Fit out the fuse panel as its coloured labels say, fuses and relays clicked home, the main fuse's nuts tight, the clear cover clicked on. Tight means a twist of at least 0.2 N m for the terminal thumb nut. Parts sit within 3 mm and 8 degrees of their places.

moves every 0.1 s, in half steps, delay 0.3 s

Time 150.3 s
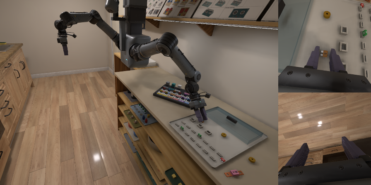C528 R347575550500600500541500409094e395504610 L606637424530574440411500455031e538528451

L504492498493464495500
L502494497495456494500
L502492497493450493500
L503494500493446493500
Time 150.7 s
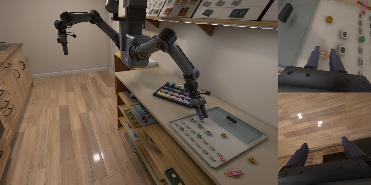C528 R347575550500600500541500409094e395504610 L607634424540572443418500442031e534521453

L501494498494444491500
L501494498495444489500
L500496500496444488500
L499498502496442488500
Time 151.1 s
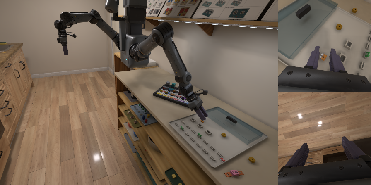C528 R347575550500600500541500409094e395504610 L608632423562567460446500416031e530516454

L497500500498442489500
L496500502499444487500
L497502505502444487500
L497504505503446490500
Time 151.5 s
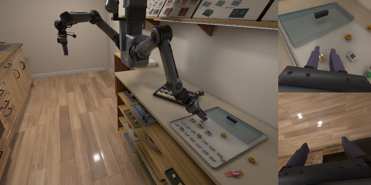C528 R347574550500600500541500409094e395504610 L608631423579561488485500401031e530522451

L497506505501452491500
L497506505501462491500
L497506505502470494500
L498504503502478497500
